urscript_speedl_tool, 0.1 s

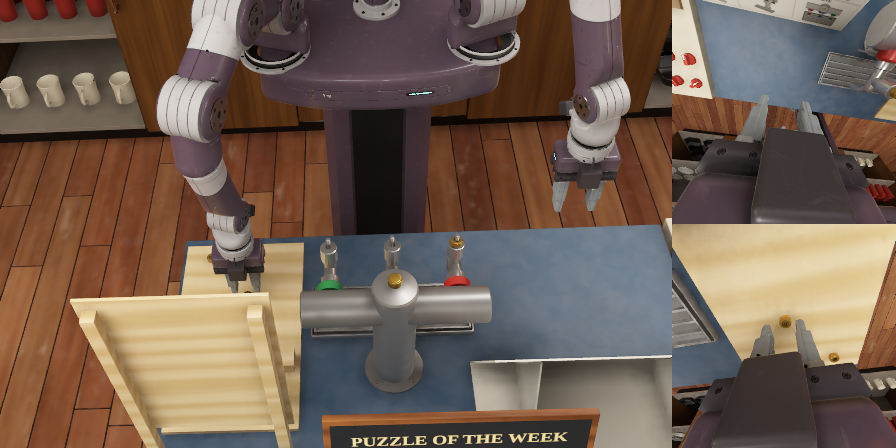R -244 1282 926, 1 100 1, -100 1 0, 33. L 348 1009 883, 0 100 1, -100 0 1, 44. Base. Camera 1326, -4 76 64, 100 5 0

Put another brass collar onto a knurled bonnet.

speedl(in_tool([0.003, 0.007, 0.086, 0.00, 0.00, 0.00]), a=5) # right
rq_move(165) # right
speedl(in_tool([0.000, 0.000, 0.000, 0.00, 0.00, 0.00]), a=5) # left
rq_move(136) # left
set_base([0.000, 0.000, 0.00])
